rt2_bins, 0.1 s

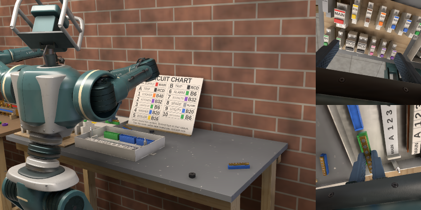R 429 86 104, -1 0 -100, -100 1 1, 13. L 381 434 239, 0 0 -100, 0 -100 0, 110. Base. Camera -846 -1101 569, 79 57 -23, 57 -82 -3

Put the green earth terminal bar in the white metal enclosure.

0 128 131 119 128 128 128 240 128 128 128 128 128 128 0 128 128 128
